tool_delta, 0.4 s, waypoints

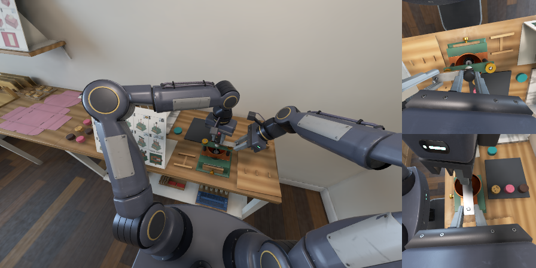R 158 477 339, -56 82 14, 25 0 97, 24. L 74 462 359, -1 100 0, -88 -1 47, 26. Base. Camera 657, 0 76 65, 100 0 0

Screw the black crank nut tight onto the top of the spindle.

R500499500500500500497 L499499502500500523515 B500500500
